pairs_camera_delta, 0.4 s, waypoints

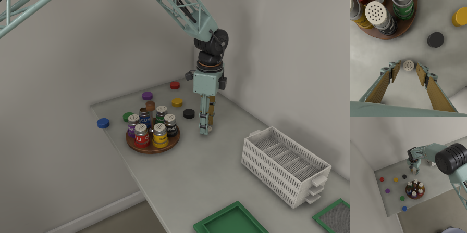R 125 28 1114, 2 82 57, 37 -53 76, 59. Camera 694, -3 -82 -57

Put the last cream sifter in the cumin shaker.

position x=+0 y=+1 z=+1 rotation rx=+0.1 ry=-0.3 rz=-0.4 grip=-40
